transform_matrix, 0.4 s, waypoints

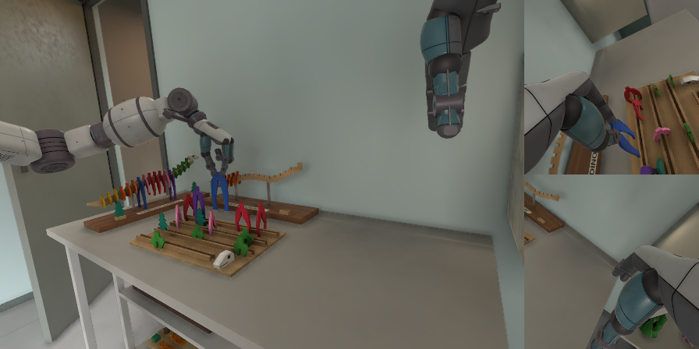R 518 -620 327, 0 0 -100, 100 0 0, 119, tips 21 -14 152, 30 130 154, 6 130 155. L 768 -29 196, 0 1 -100, -27 96 1, 2, tips 21 -40 153, 24 -70 155, 8 -55 84. Base. Camera 90 -601 338, 84 51 -18, 51 -86 -6
right matrix: 0.000 1.000 0.001 0.518 1.000 0.000 0.000 -0.620 0.000 0.001 -1.000 0.327; gripper: 0.119; thumb: 0.021 -0.014 0.152; index: 0.030 0.130 0.154; middle: 0.006 0.130 0.155
left matrix: -0.962 -0.274 -0.005 0.768 -0.274 0.962 0.009 -0.029 0.002 0.010 -1.000 0.196; gripper: 0.002; thumb: 0.021 -0.040 0.153; index: 0.024 -0.070 0.155; middle: 0.008 -0.055 0.084
base: 0.000 0.000 0.000

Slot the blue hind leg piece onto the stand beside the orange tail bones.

right matrix: 0.001 1.000 0.001 0.518 1.000 -0.001 0.001 -0.620 0.001 0.001 -1.000 0.326
left matrix: -0.836 -0.549 0.000 0.819 -0.549 0.836 -0.001 -0.013 0.000 -0.001 -1.000 0.240; gripper: 0.000; thumb: 0.022 -0.051 0.151; index: 0.025 -0.060 0.152; middle: 0.008 -0.056 0.079
